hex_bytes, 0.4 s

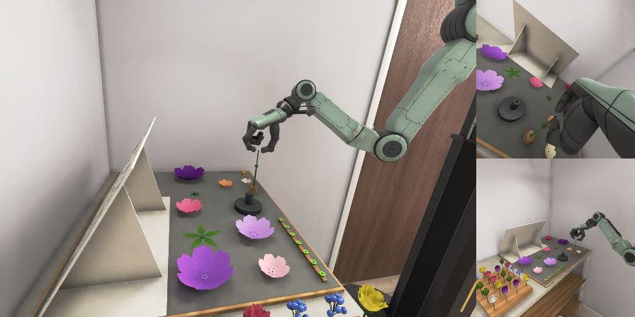R 88 222 774, -11 99 -3, -96 -11 -25, 7, tips 22 38 129, 24 75 130, 8 52 89, -14 48 80. Base. Camera 391, 3 31 95, 100 -9 0

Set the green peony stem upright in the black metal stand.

7FA7D49507ED7E97FBF14800800800800800800800800800800800800800800800
